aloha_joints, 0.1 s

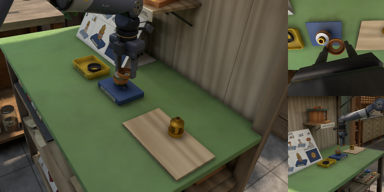R joints 0 52 54 0 74 -2, 646 1 978, 0 0 -100, 3 -100 0, 55. Torso joints 523. Base. Camera 63 -524 1436, 65 49 -58, 64 -77 7
[0.000, 0.915, 0.937, 0.001, 1.290, -0.034, 0.50, 0.523, 0.000, 0.000, 0.000]

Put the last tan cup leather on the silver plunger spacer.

[-0.059, 0.969, 0.807, 0.005, 1.364, 0.024, 0.41, 0.523, 0.000, 0.000, 0.000]
